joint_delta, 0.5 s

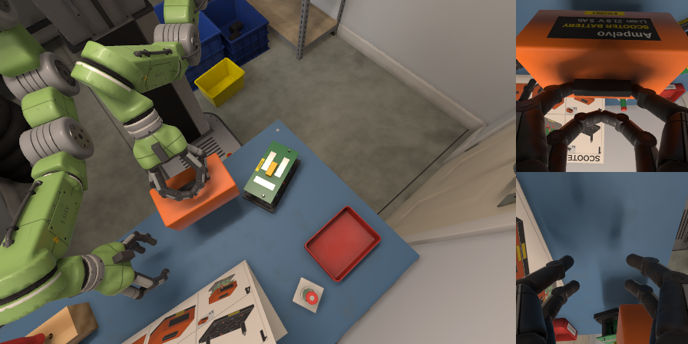R joints 14 12 59 45 84 -156 -113, 572 -255 92, 3 26 -96, -99 11 0, 64, tips 18 -42 146, 18 38 147, -18 38 146, -18 -39 147. L joints -41 -9 75 64 117 126 72, 525 -80 189, 56 -7 -83, 10 99 -1, 63, tips 18 39 146, 18 -39 147, -18 -5 140, -18 5 140. Torso joints 659. Base. Camera 754 -31 675, -32 17 -93, 61 79 -7

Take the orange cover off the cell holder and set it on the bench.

R564499542464516480523492t500506500i500499500m500498500r500503500 L496486392527630334567485t500489498i500518496m500508496r500492497 B500500500
